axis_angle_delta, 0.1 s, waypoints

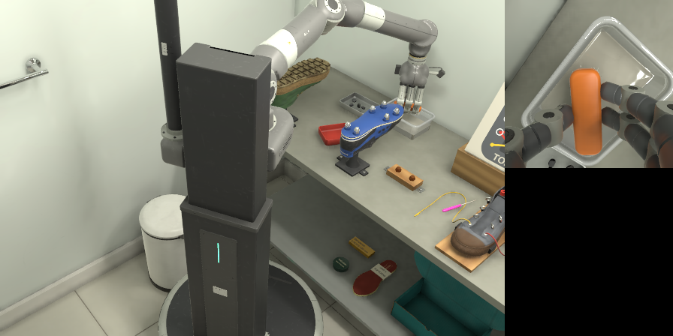R 684 -368 91, 0 -1 -100, -99 -15 0, 26, tips 0 -27 175, 30 19 177, 0 22 178, -30 95 177. Base. Camera -1080 -454 1176, 72 28 -64, 37 -93 1

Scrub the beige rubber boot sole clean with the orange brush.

position: 2.0 6.9 5.7; rotation: 0.03 0.03 1.00 30.0; gripper: 1.1; thumb: 0.0 2.0 -0.7; index: 0.0 -1.5 -0.5; middle: 0.0 -1.9 -0.7; ring: 0.0 0.0 0.0
base: 0.0 0.0 0.0
